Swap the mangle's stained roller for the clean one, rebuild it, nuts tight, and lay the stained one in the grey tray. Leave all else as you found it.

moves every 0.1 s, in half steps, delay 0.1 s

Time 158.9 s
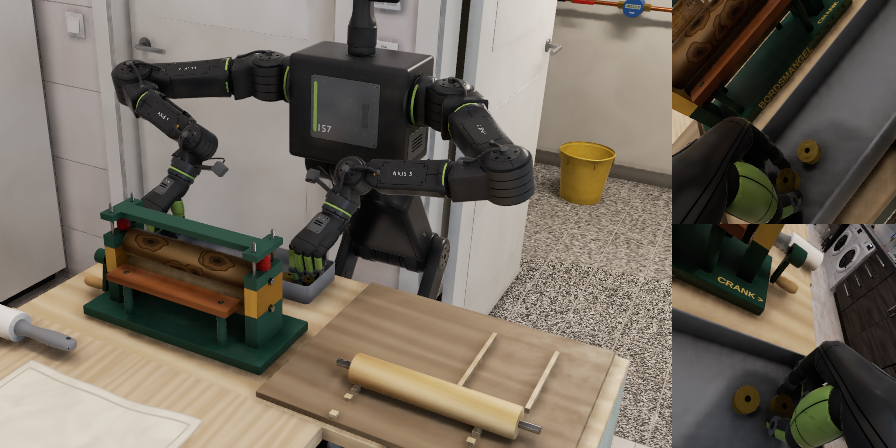C525 R416692632501600498428499430012t515528624i515563625m507545563r490543556l478542551e387628709 L493692595500600499571501570012t515472624i515435626m506455563r490457556l478458551e581630584

R500496502t500495500i500506500 L502494500t500505500i500495500
R503476503t500484500i500519500m500499505r500500503l500499501 L502474501t500516500i500483500m500499503r500501502l501502502
R502452501t500486500i500519500m500500504r500498506l501498505 L502452501t500512500i500486500m500501507r500503504l500501503
R501432498t500491500i500511500m500498508r500499504 L502434500i500491500m500502508r500502506l501502506e501456498
R502420493t500498500i500502500m500500506l500499503e497468497 L499424494500498500500m500501507l500501505
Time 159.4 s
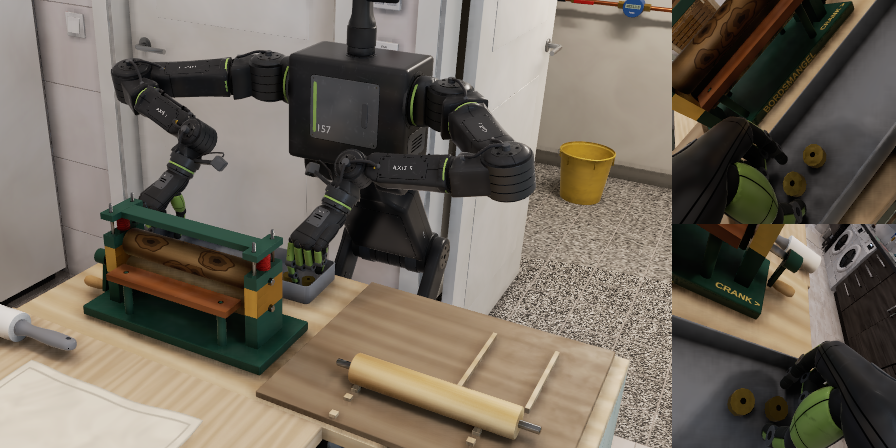C525 R416685632501600499428500430035t515513624i515581625m507545567r490542561l479540554e387625710 L493685595500600500571500570033t515486624i515419626m506456568r490459560l478460553e582625584

R504416484500498500500m500499505r500500502l500500502 L495420487m500500504r500500504l500501502
R504418474500496498500t500501500m500500503 L491420480502496501500l500500502
R501422465500494498500l500500502 L488426470502494501500m500500501r500500502
R501416456498492499500r500500502l500500502 L485420465500492502500r500500502
R503406446497490497500 L481408455500492502500l500500501
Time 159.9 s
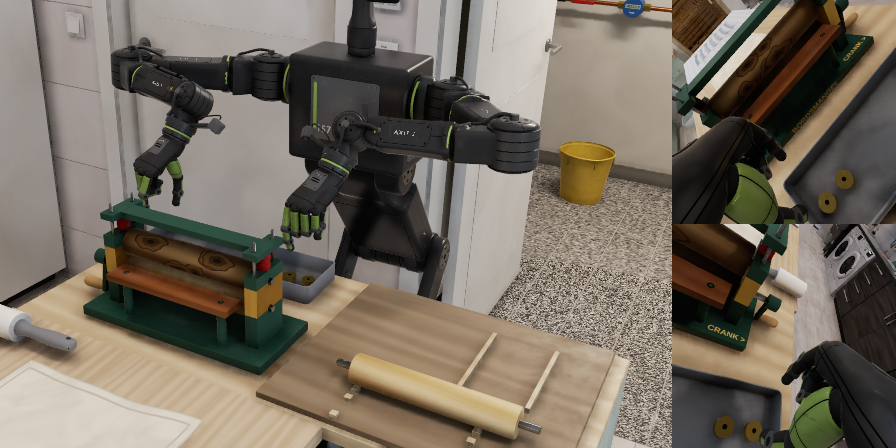C525 R416664625502600498431500428034t515513624i515581625m507543574r490542564l478539558e387617705 L490664589499600501569500573034t515487624i515419626m506456574r490460565l479461558e581613585

R503396437497490497500r500499501e509458452 L477398448503490503500l500500501
R505398437497490497500r500499501l501500501e512456450 L475402449503490503500
R505412439498490499500e515460451 L475414449501490504500
R504432433498490499500 L474430445501490504500
R504446425495488497500 L470444437503488503500
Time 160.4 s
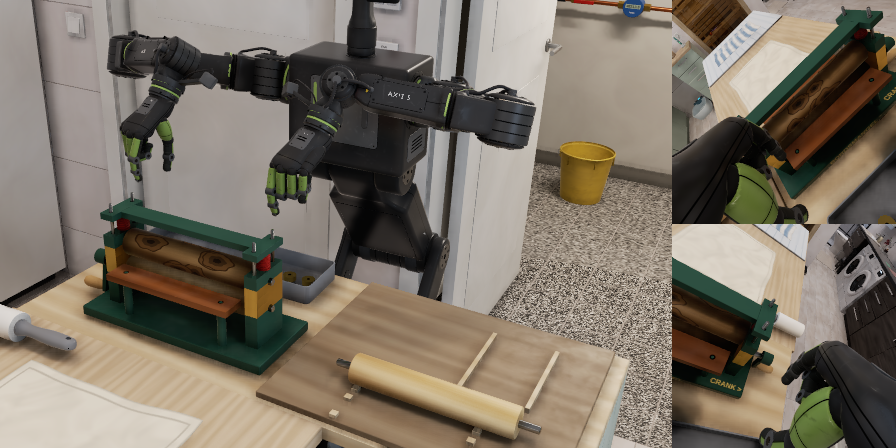C525 R417639608505600497438501421034t515513624i515581625m507544574r490541566l479539559e391607691 L483640575496600503562501579034t515487624i515419626m506456574r490460566l478461559e575603585

R504466417495486495500 L466464428503486505500e461486499
R502484411495486495500 L464482422501484506500e456492499
R502496409495486497500 L464494422501484506500e454502497
R503502415495486497500 L465502426501486506500e450510496
R505514429495488497500 L472516439501488504500e456514497
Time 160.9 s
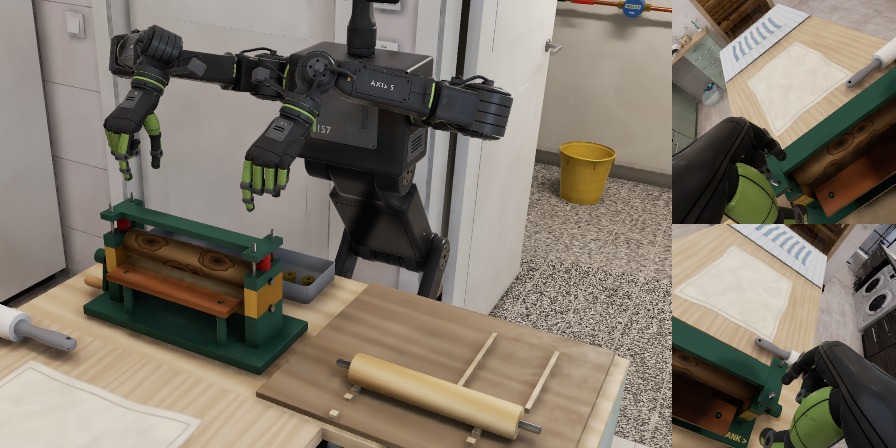C525 R418633584510599495449500414034t515513624i515581625m507544574r490541566l479539560e397605675 L473633555491599505551500586034t515487624i515419626m506456574r490460566l478461559e563602585

R503528448496490499500 L479526456501490504500e468516498
R501534471 L488532476
R502534491 L496532493
R502520500 L500520502498498500500
hold
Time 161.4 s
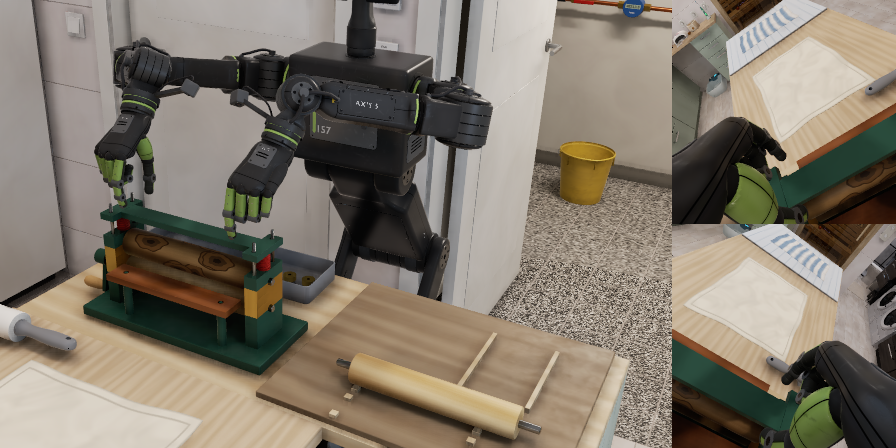C525 R418641574511599494454499411034t515513624i515581625m507544574r490541566l479539560e399610670 L469641546489599506546500589034t515487624i515419626m506456574r490460566l478461559e559606584

R500498502500500498500 L502498501500500500500
hold
R502498501500500500500
hold
hold
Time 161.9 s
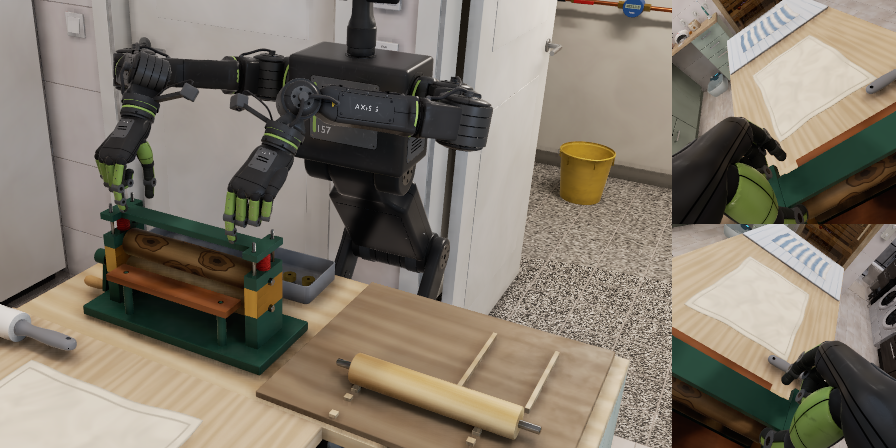C525 R418641573512599493454499411034t515513624i515581625m507544574r490541566l479539560e399610670 L469641546489599506545500589034t515487624i515419626m506456574r490460566l478461559e559606584

hold
hold
R502498501
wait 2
R500514502t500505500i500495500 L503514503498500500500t500495500i500505499
R499528502 L505528503
R500530502i500495500 L505528503t500495500i500505500
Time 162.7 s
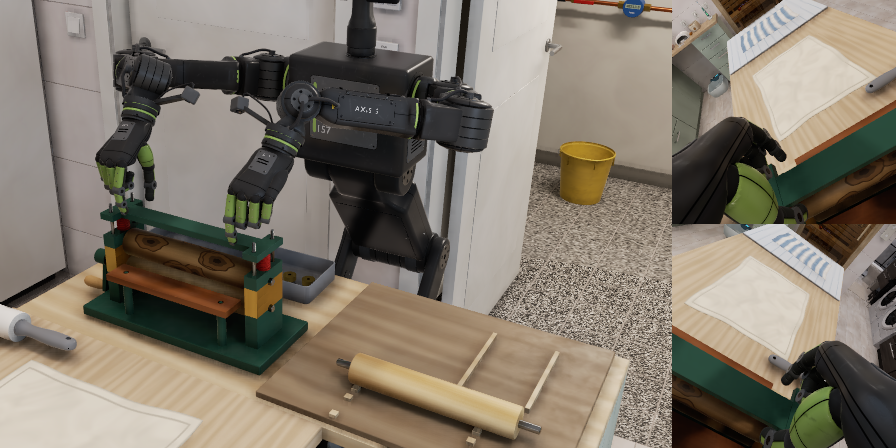C525 R418644573512599493454499411029t515516624i515577625m507544574r490541566l479539560e398612670 L469644546489599505545501589029t515484624i515423625m506456574r490460566l478461559e560608584

R502520501t500504500i500495500 L500518502t500496500i500504500
R502510501t500504500i500495500 L500510502t500497500i500504500
Rt500504500i500495500 Lt500497500i500505500
R503498503t500504500i500495500 Lt500496500i500504500
Rt500504500i500495500 Lt500496500i500504500
